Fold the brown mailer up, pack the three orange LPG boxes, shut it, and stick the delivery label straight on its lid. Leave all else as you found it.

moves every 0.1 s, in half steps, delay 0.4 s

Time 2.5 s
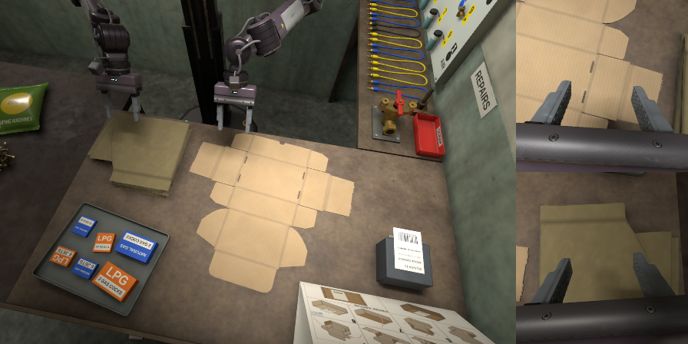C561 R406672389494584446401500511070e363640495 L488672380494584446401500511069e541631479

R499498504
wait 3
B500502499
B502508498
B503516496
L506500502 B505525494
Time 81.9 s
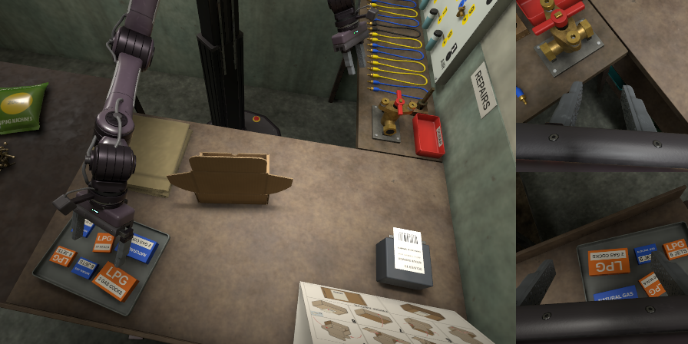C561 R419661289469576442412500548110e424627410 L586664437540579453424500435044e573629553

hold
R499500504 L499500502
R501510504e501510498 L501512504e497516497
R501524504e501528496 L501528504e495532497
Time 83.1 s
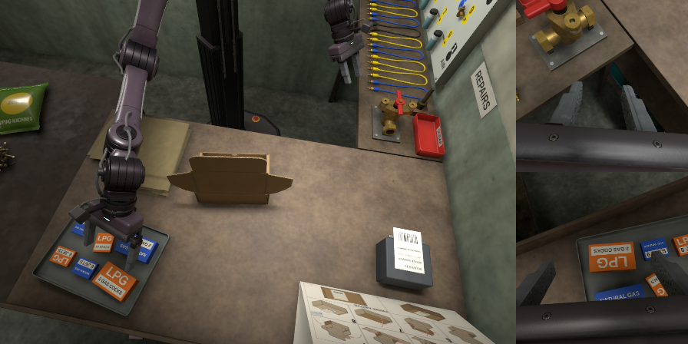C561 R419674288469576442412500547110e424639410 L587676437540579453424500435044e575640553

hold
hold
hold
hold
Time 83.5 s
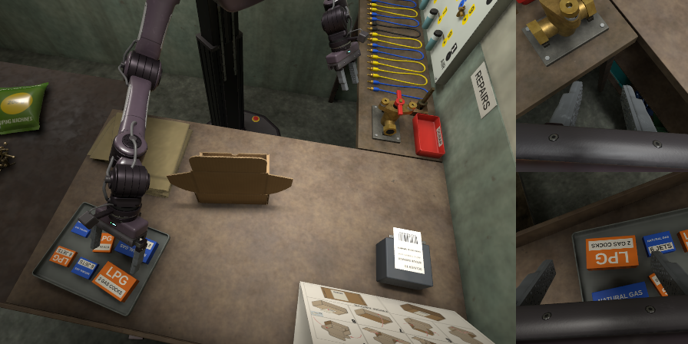C561 R419680289469576442412500548110e424646410 L587682437540579453424500435044e573648553

E496500
E480500
E453501
E422501
E392501
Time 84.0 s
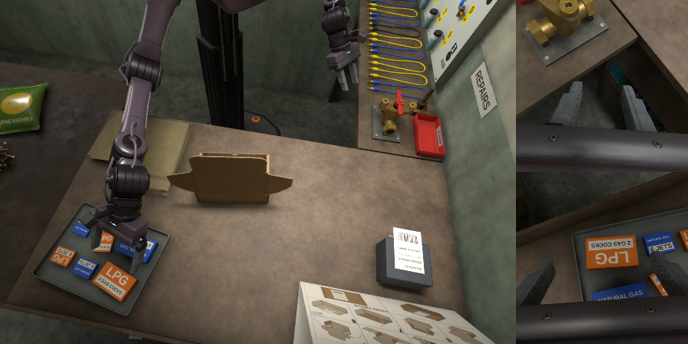C561 R419680289469576442412500548110e424646410 L587682437540579453424500435044e573648553

E368501
E352502
E345502
E347502
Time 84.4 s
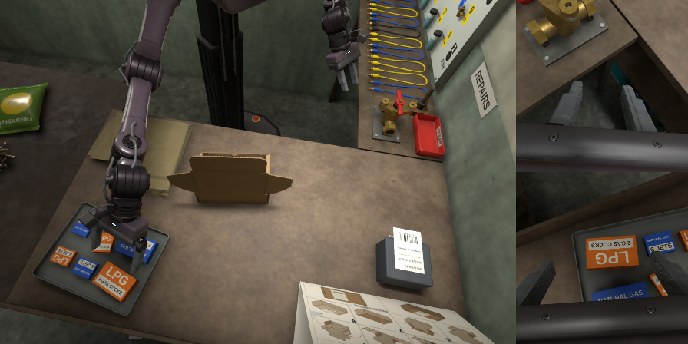C561 R419680289469576442412500548110e424646410 L587682437540579453424500435044e573648553

E358501
E377501
E404501
E437501
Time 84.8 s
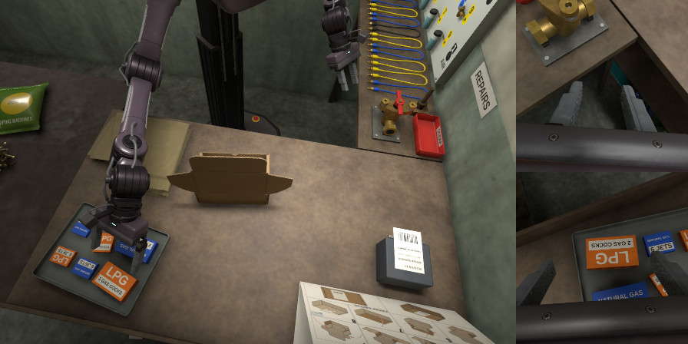C561 R419680289469576442412500548110e424646410 L587682437540579453424500435044e573648553

hold
hold
hold
hold
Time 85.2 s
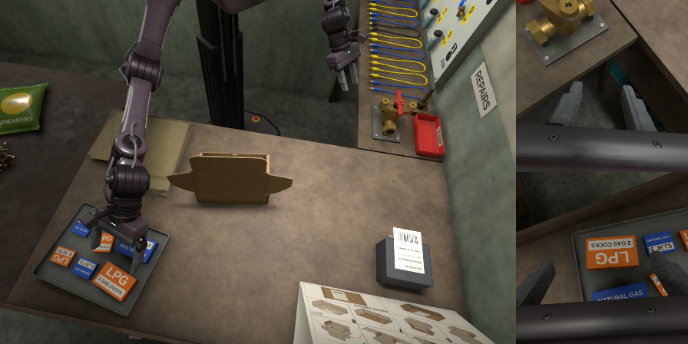C561 R419680289469576442412500548110e424646410 L587682437540579453424500435044e573648553

hold
hold
hold
R492516503
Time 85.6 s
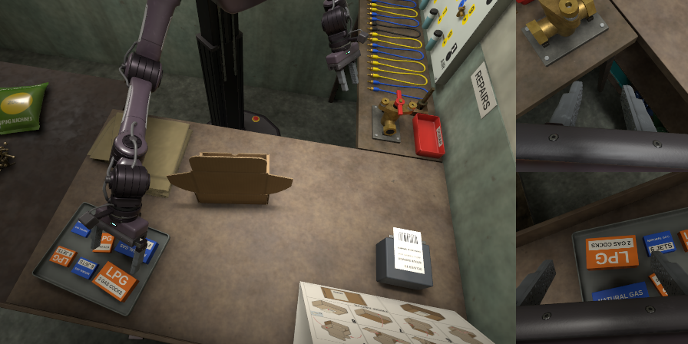C561 R419680289469576442412500548110e424646410 L587682437540579453424500435044e573648553

R486534504
R484552504500502500500
R486560504
R490552503
R497536504
R501516504
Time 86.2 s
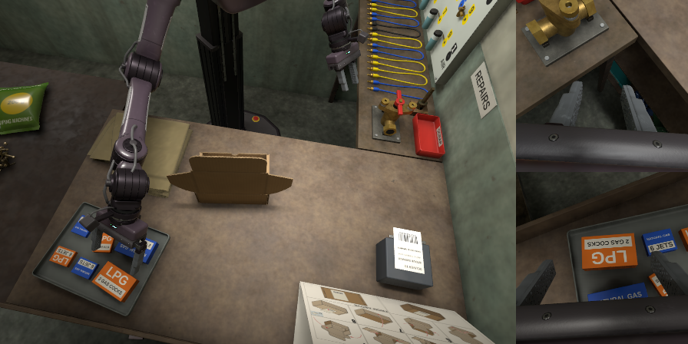C561 R417687289469576443412500548110e424646410 L587682437540579453424500435044e573648553

hold
R500498502
hold
R498500500
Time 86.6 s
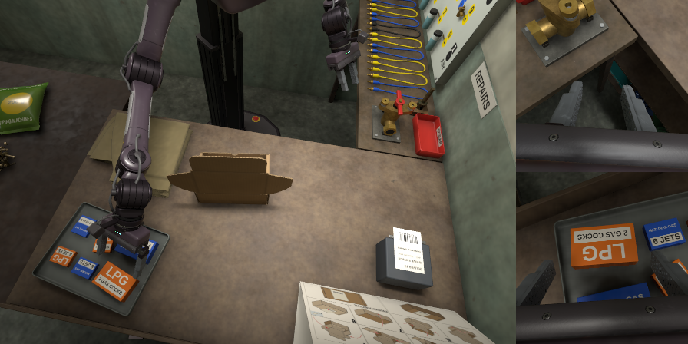C561 R416696289468576443412500548110e425646411 L587682437540579453424500435044e573648553

R493514491
R485530480
R482536474
R482538472
R484534474
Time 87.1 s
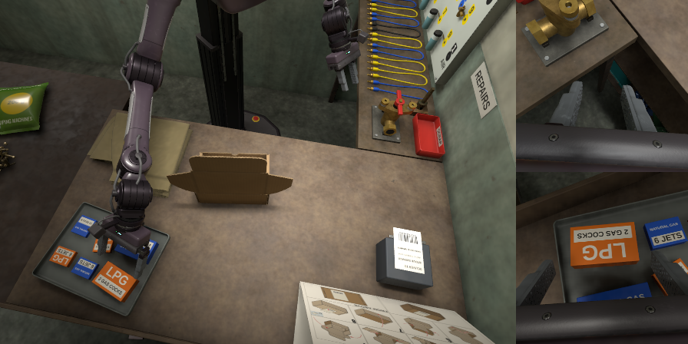C561 R415697288468576443412500548110e425646409 L587682437540579453424500435044e573648553

R487526481
R493512493
hold
hold
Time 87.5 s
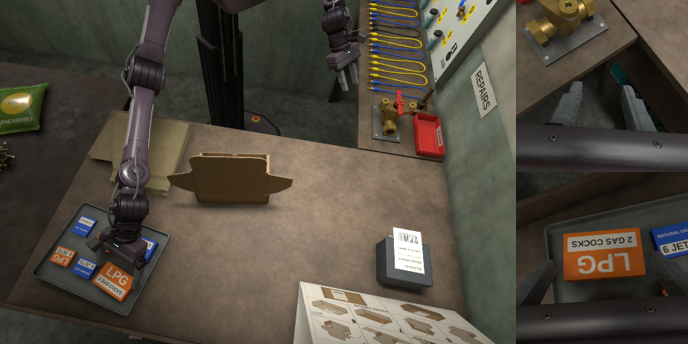C561 R411706282468576443413500548110e430641400 L587682437540579453424500435044e573648553

R501496504500500500487
hold
R500498502
hold
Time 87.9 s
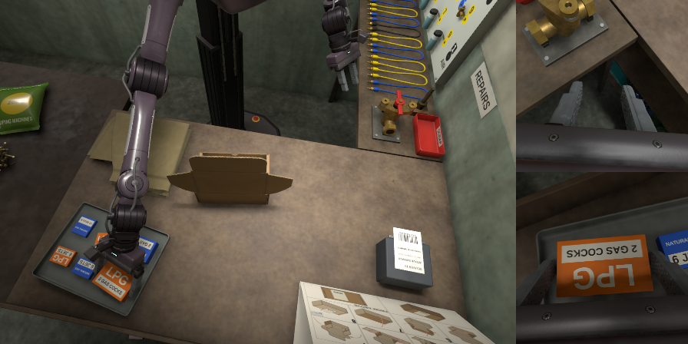C561 R410709280468576443412500548110e432639398 L587682437540579453424500435044e573648553

hold
hold
R501472504
R501444508
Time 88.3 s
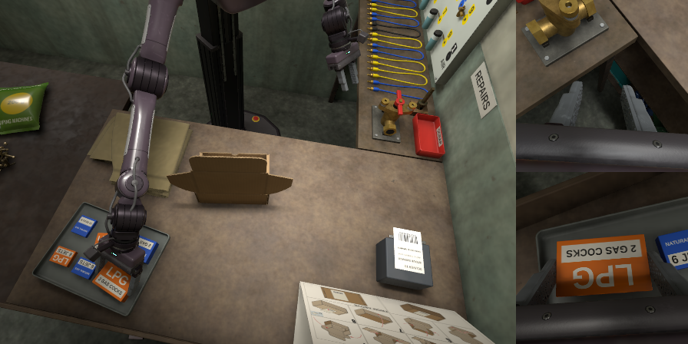C561 R410709279468576443412500548099e432639397 L587682437540579453424500435044e573648553

R505422524498498500500
R511420549498496500500
R515442583500492500500
R520468606500488500500
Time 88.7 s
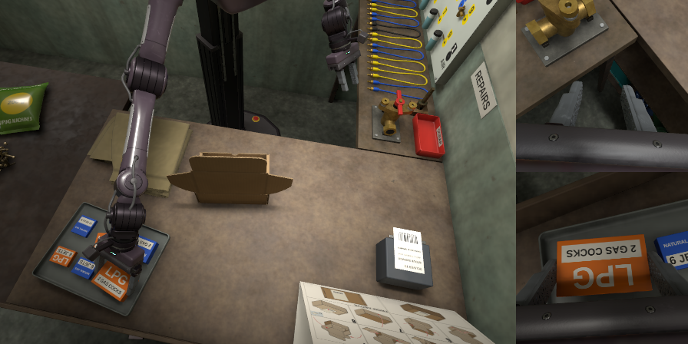C561 R410704280468576443412500548099e429640400 L587682437540579453424500435044e573648553

R521482616500488500500e470538609
R519484616500488500500
R519486616500488500500
R521486616500488500500
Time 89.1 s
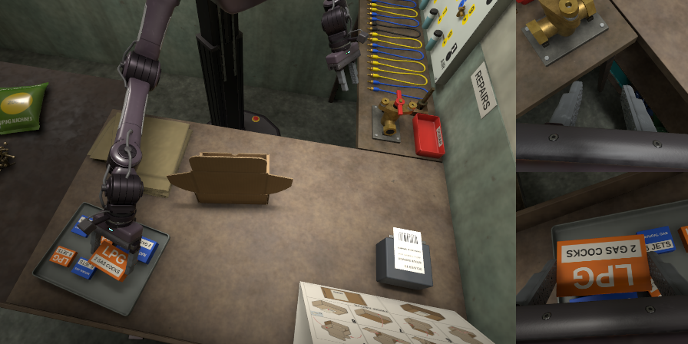C561 R414691299473575440409500542099e421649419 L587682437540579453424500435044e573648553

R522484618500488500500
R524484618500488500500
R527486615500488500500e507490612
R535486610500486500500e504478608
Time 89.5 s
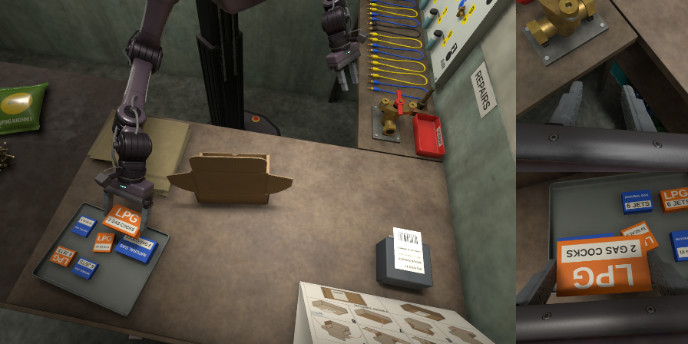C561 R419687324478575438406500533099e418655444 L587682437540579453424500435044e573648553

R559490595500486500500e494470590
R584492572500486498500e473462558
R605496534500486498500
R615500503500488500500
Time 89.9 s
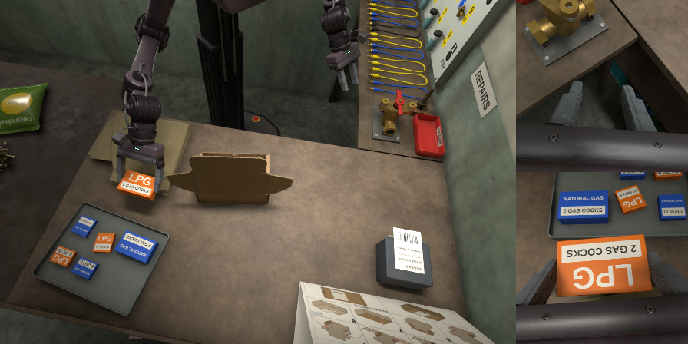C561 R424685346483575436403499525099e420653469 L587682437540579453424500435044e573648553

R618506489502490500500
R617506485502490498500
R617502485500490498500
R617500487500490500500
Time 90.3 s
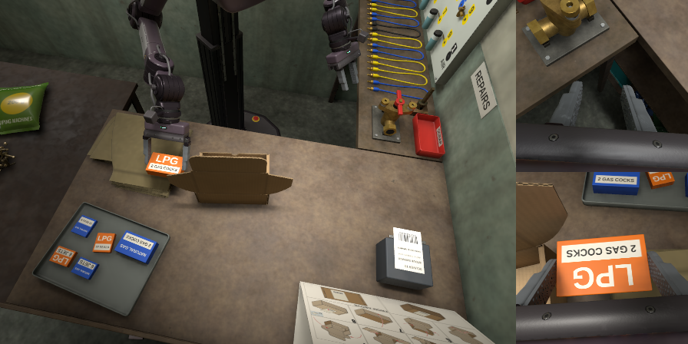C561 R446683355490575435401500515099e409646470 L587682438540579453424500435044e573648553

R613500487500490500500
R605500486498490500500
R584500491498492500500
R560498494500494498500
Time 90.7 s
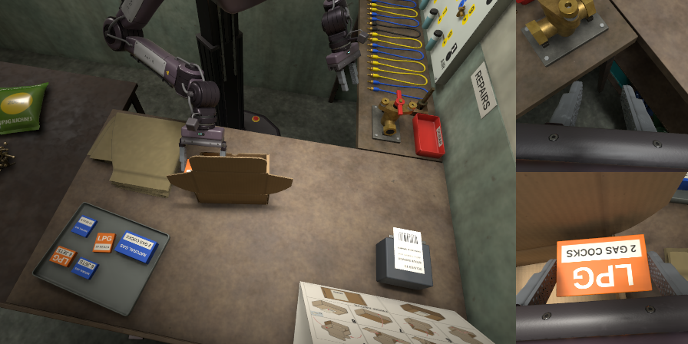C561 R472685351495576435400500508099e403644440 L587682437540579453424500435044e573648553

R532498500
hold
R501496504500498500500
hold
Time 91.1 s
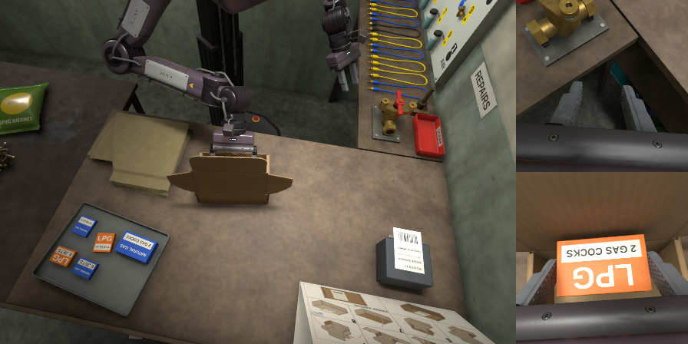C561 R491685348498575434400499503099e411645422 L587683437540579453424500435044e573648553

R500502502
R499520504
R499540506
R499560506
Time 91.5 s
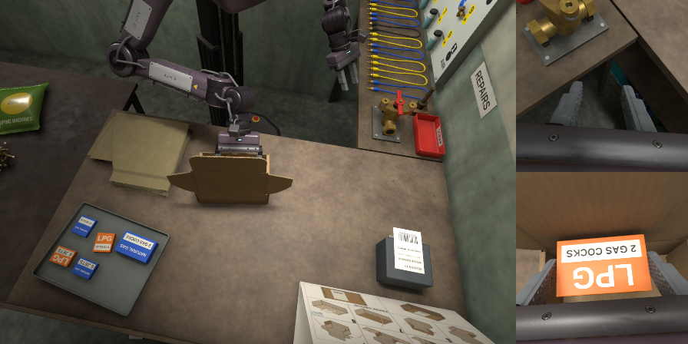C561 R492685348499575434400500502099e412645422 L587682437540579453424500435044e573648553

R499570504e505498491
R498566502e507502493
R498554502
R501540504
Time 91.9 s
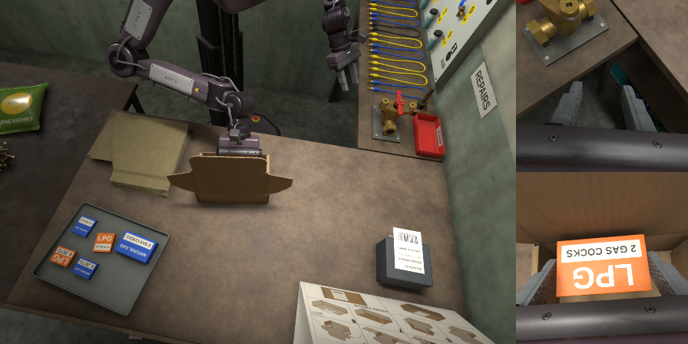C561 R492694348499576434400500502099e412645422 L587682437540579453424500435044e573648553

R501526504500500500511
R501512504
R499504504
hold
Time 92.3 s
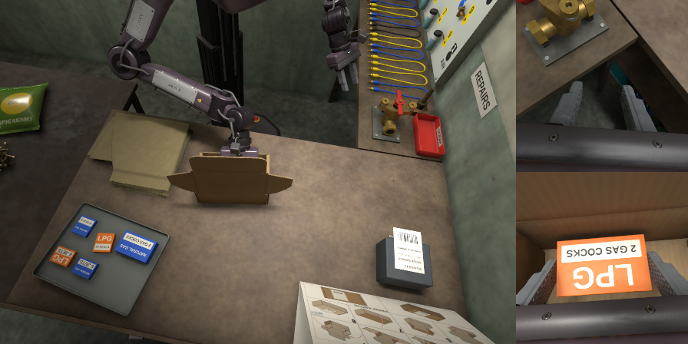C561 R492708348499575434400500502099e413646421 L587682437540579453424500435044e573648553

hold
hold
hold
hold
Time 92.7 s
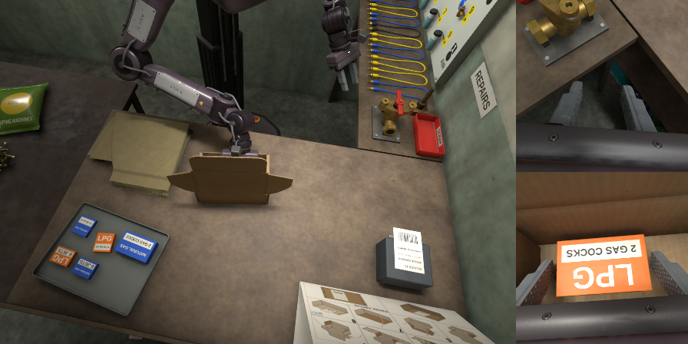C561 R492709349499575434400500502110e414646421 L587682437540579453424500435044e573648553

R500470502
R500440502
R498410500
R492396501500500500490
R453420508500504500500
R411458514500506498479
R387482517500508500500
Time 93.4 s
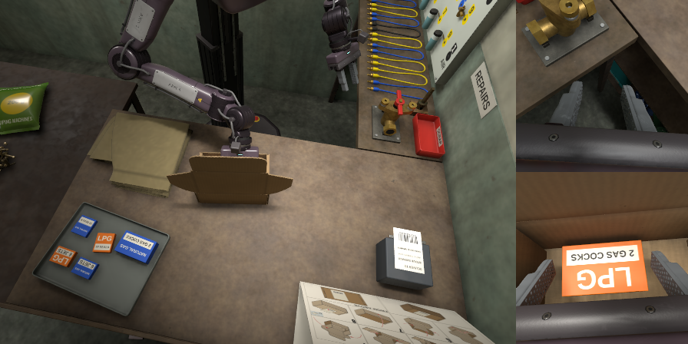C561 R492700349499576435400499501110e412645421 L587682437540579453424500435044e573648553

R377494518498510500471
R377498514498508500500e498502637
R376498508498508500492e530510637
R374500496498510502500
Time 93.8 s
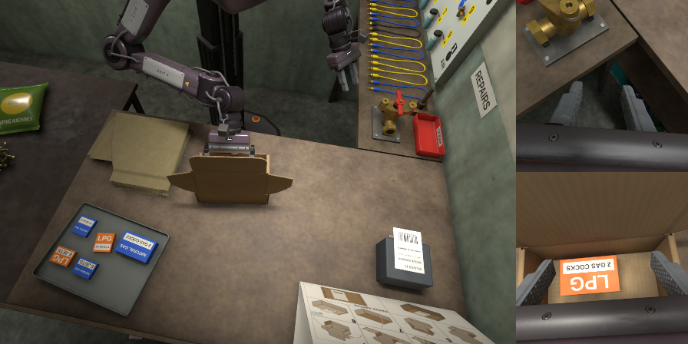C561 R475686351497576435400500505093e404645439 L587682437540579453424500435044e573648553

R375506484500510502500 L500500502
R379514470500510500500e557532519
R387518454500510500500e529524478
R391518442500508500500e508518451
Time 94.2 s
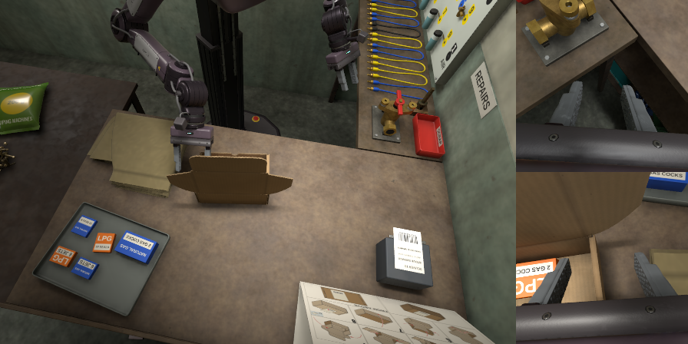C561 R448686352493575434401500511071e410647468 L587682438540579453424500435044e573648553

R397518435500508500497
R399520435500508500497
R399518435500508500500
R399518435500508502497
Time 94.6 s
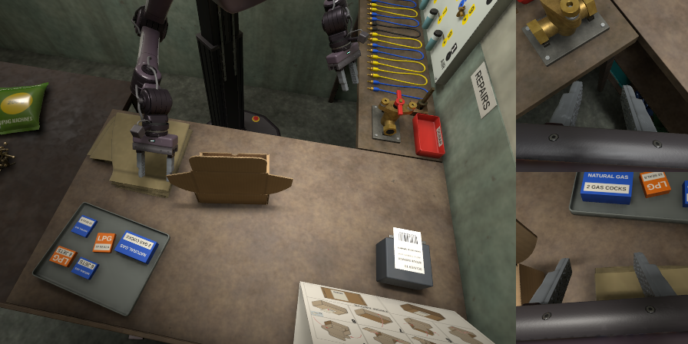C561 R426689344489575435402500518071e418653466 L587682438540579453424500435044e573648553

R401518434498508502500
R403518436498508500500
R408516442500508500500
R427512453500508502500
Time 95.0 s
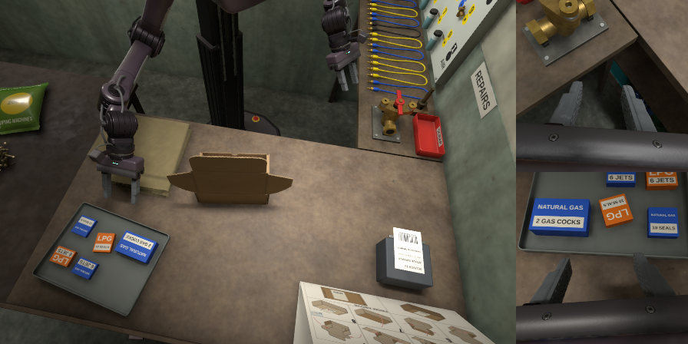C561 R403694329485576436403500523068e415653450 L587682437540579453424500435044e573648553

R449506468
R474502487
R492498499
hold
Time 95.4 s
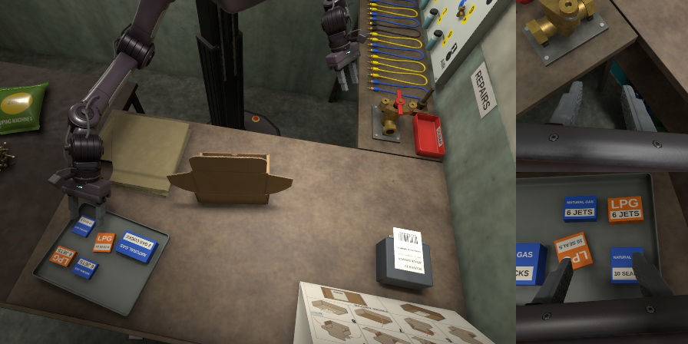C561 R382698315482576437404501529068e411649434 L586682437540579453424500435044e573648553

hold
R494502489500502500487
R489506475500502500473
R486506472
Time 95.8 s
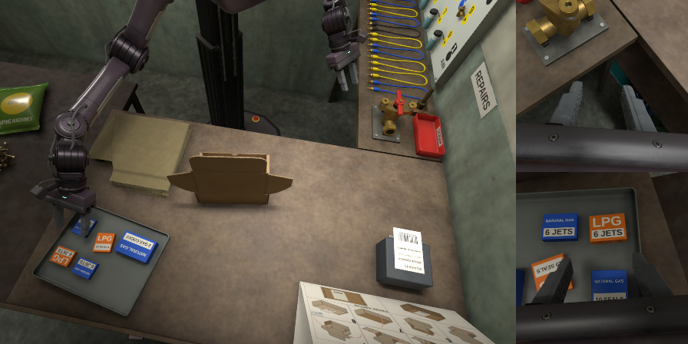C561 R377699312480576437405500530068e410647431 L587683437540579453424500435044e573648553

R486506474500500500460
R487504476
R486504474498500500474
R486504474
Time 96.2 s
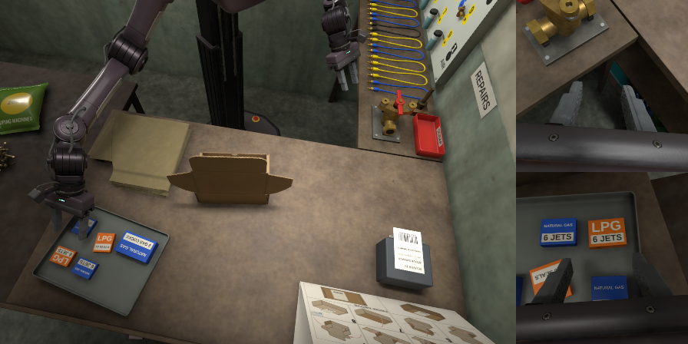C561 R375701307480576438405500531054e410645426 L587683437540579453424500435044e573648553

R486506474500500500486
R486506474
R487506476
R492510487
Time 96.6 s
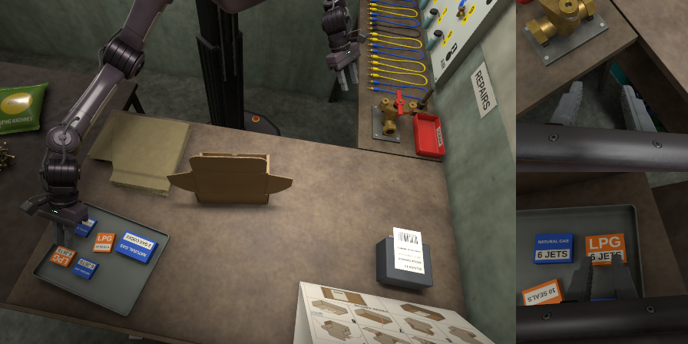C561 R372703301480575437405500531014e410642418 L587682437540579453424500435044e573648553

R498514498
R501516504
R501510504
R501504504
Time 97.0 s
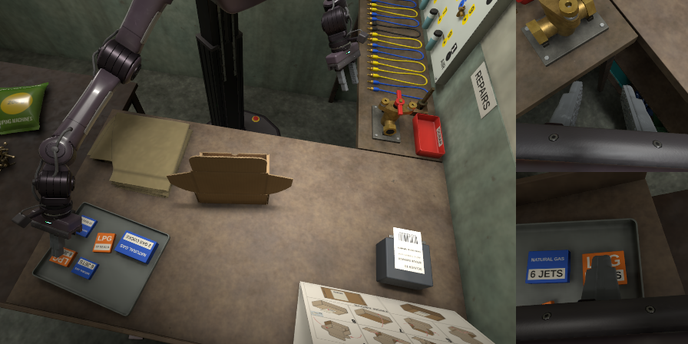C561 R369705295480576438405500531000e412636409 L587683437540579453424500435044e573648553

hold
R505500509
R510500515
R513502521
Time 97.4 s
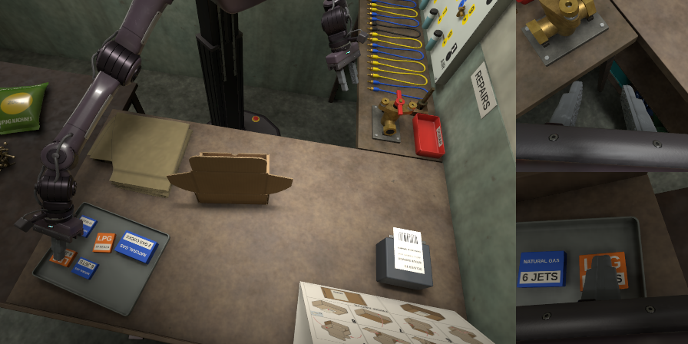C561 R369708295480575437405500531000e412636407 L587682437540579453424500435044e573648553

R515500524
R518502528
R518500526
R512496517
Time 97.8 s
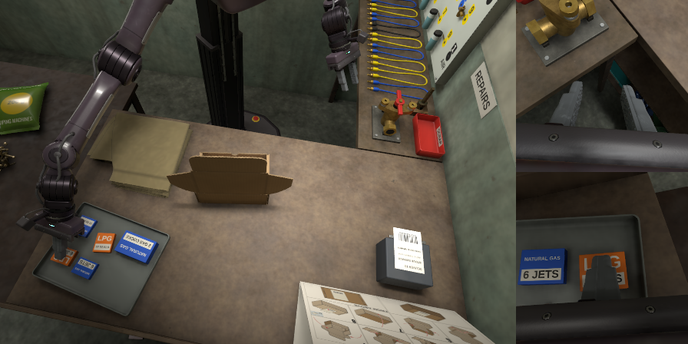C561 R370708297480575437405500531000e412639411 L587683437540579453424500435044e573648553

R505490507500500500530
R500478502
R501472506500500500540
R509470523500500500540e488506528
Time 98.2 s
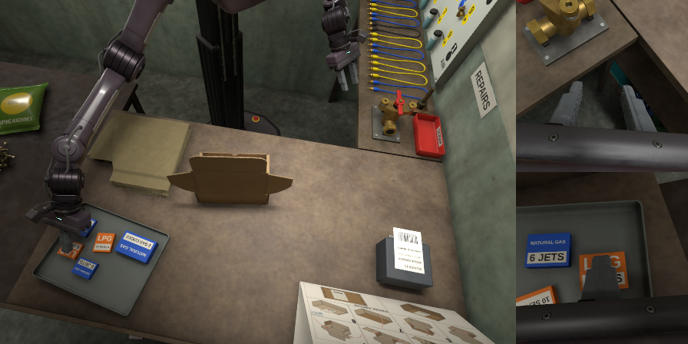C561 R374708302480575438405500531000e411643418 L587682437540579453424500435044e573648553

R514474545500500500540
R515478551500500500540
R514480545500500500540
R507486525500500500527
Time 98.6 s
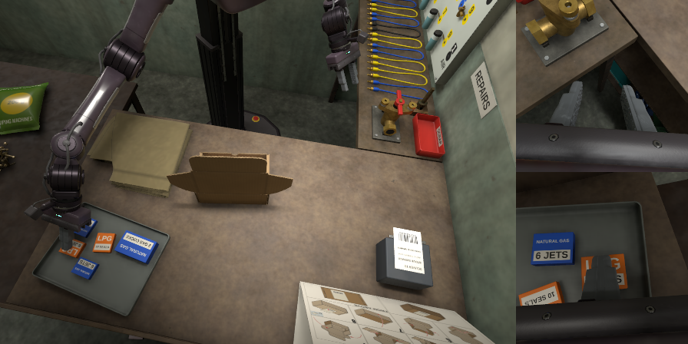C561 R374704302479575437405500531006e410644422 L587683437540579453424500435044e573648553

hold
hold
hold
R495512491500500500497
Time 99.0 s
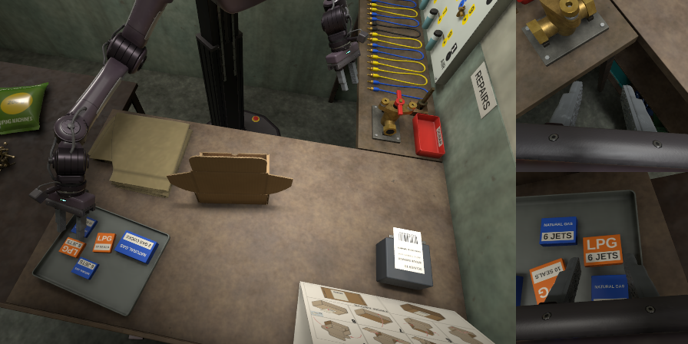C561 R377699312479575438405499531069e409647432 L587682438540579453424500435044e573648553

R491526479500498500496
R492534473
R490534471
R491530475
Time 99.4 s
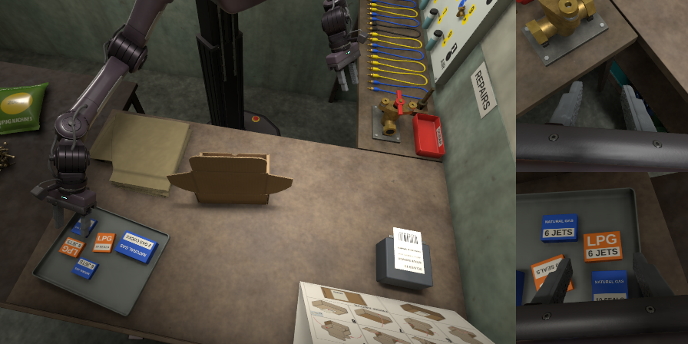C561 R376701311479576438405499531069e409646430 L587682437540579453424500435044e573648553

R493524481
R497512492
R498500500498500500500
hold
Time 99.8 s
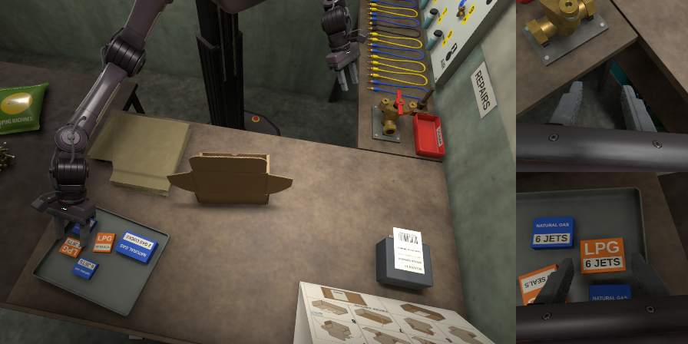C561 R375708305480576438405499530065e410644421 L587683437540579453424500435044e573648553

R501496504500500500488
R502498502
hold
R500498502
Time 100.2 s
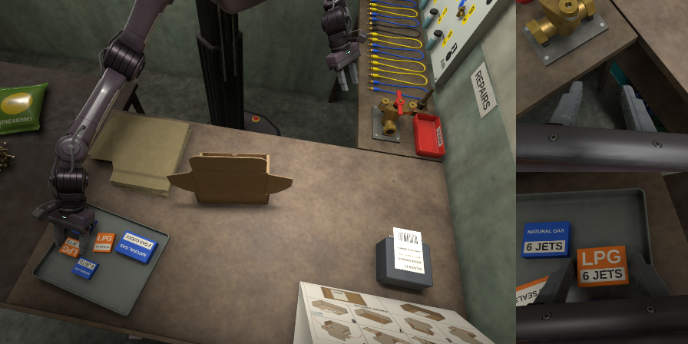C561 R374711303480575437405500530065e411643419 L587682437540579453424500435044e573648553

hold
hold
hold
R501492504 L500494502e500496498
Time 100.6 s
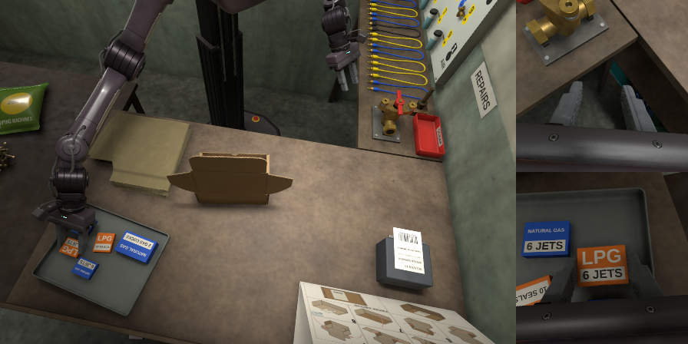C561 R374711302480576438405499530055e411643418 L587683437540579453424500435044e573648553

R501480504e500480498 L500482502e500482498
R500464502e499464496 L501466504e502468498
R500452502e500458498 L501454504e497464496
R501450504e500458500 L501452504e494464497
R501458504e502460498 L501460504e500460498
